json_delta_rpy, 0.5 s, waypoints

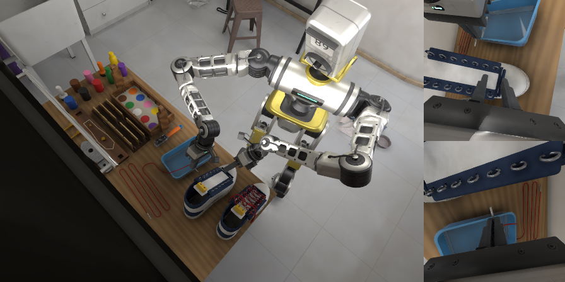R 450 -282 865, 37 -12 -92, 88 -27 39, 3. L 391 -148 875, 44 -50 -75, -76 23 -61, 28. Base. Camera 823 -51 1859, -45 -19 -87, -48 88 5

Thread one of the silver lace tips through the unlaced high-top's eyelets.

{"right": {"position": {"x": -52.5, "y": 37.6, "z": -7.6}, "rotation": {"roll": 4.4, "pitch": -13.7, "yaw": 4.4}, "grip": 0.00}, "left": {"position": {"x": -0.1, "y": 0.0, "z": 0.1}}}
